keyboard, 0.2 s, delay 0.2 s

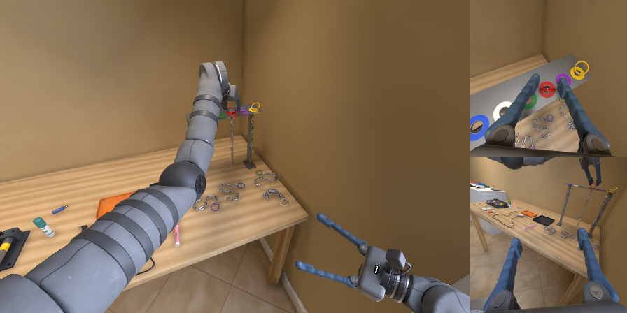R 199 484 291, -78 12 62, 56 -33 77, 124. L -15 318 798, 20 64 74, 97 0 -26, 42. Camera 702, 0 59 81, 100 0 0

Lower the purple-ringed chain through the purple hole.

L> a1 r4 s4
